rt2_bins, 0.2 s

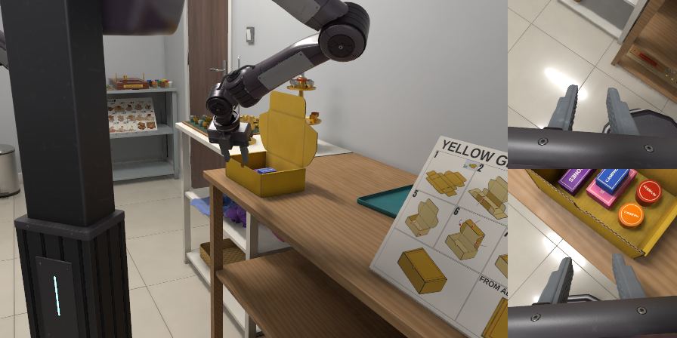R 401 -140 116, 53 0 -85, 0 -100 0, 44. L 361 272 115, 51 -14 -85, -26 -97 0, 32. Base. Camera -775 -574 456, 91 30 -28, 31 -95 2

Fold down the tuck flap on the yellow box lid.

0 128 128 128 128 128 128 153 128 128 128 128 128 128 181 148 162 102
